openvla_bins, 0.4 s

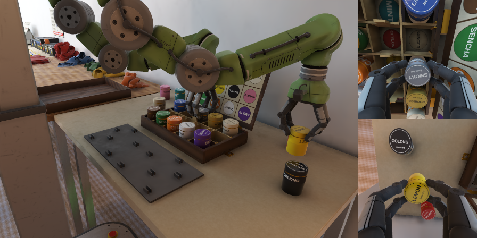R 332 35 678, -1 92 39, -73 -27 62, 35, tips 19 -27 146, 18 25 146, -18 23 146, -18 -25 146. L 86 -24 933, -1 92 40, 77 -24 59, 40, tips 19 28 146, 18 -28 146, -18 -29 146, -18 28 146. Base. Camera 1189, 1 -92 -39

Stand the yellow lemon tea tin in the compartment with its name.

84 89 155 128 134 131 41 128 130 127 128 124 126 128 124 126 128 131 126 127 101 118 128 128 128 91 128 130 128 128 126 128 128 127 128 128 130 128 128 128 128
